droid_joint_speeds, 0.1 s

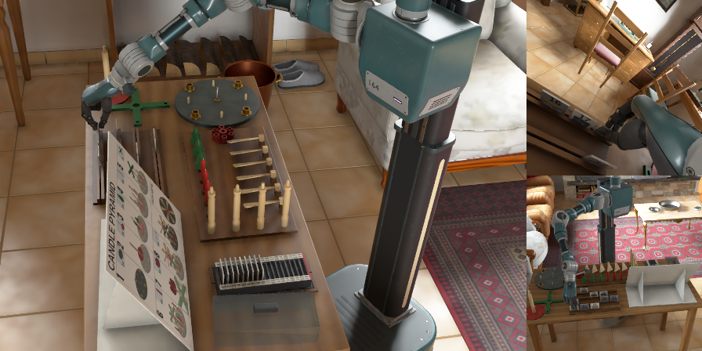R joints 81 74 -116 66 69 -21 45, 544 -605 63, 6 -4 -100, 88 -47 7, 0, tips 15 38 125, 24 53 126, 7 54 126, -10 40 66, -22 39 59. Torso joints 708. Base. Camera 1134 878 1155, -48 -61 -63, -81 59 5

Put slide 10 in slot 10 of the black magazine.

[0.08, 0.08, 0.04, 0.10, -0.02, -0.10, -0.05, 1.00, 0.004, 0.027, -0.016, 0.000, 0.000, 0.000, -0.004, -0.018, -0.011, 0.000, -0.001, -0.010, 0.004, 0.000, -0.015, 0.000, 0.000, 0.000, 0.00]
